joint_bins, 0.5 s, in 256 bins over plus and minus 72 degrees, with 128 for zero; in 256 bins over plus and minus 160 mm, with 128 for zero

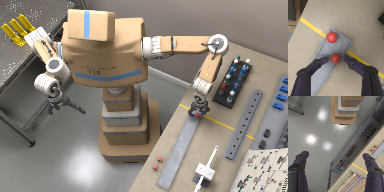R joints 157 -11 -146 67 -65 85 60, 388 -131 1257, 0 0 -100, 0 100 0, 126, tips 0 -74 146, 0 74 147. L joints -24 106 1 122 -62 0 43, 245 484 890, 0 0 -100, -13 99 0, 35, tips 0 26 146, 0 -26 146. Torso joints 516. Base. Camera 947 307 2365, -49 -7 -87, 0 100 -8

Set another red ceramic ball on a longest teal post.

128 128 128 128 128 128 128 255 128 128 128 128 128 128 124 128 129 127 130 127 128 40 128 123 128 128 133 128 128 128 128 128
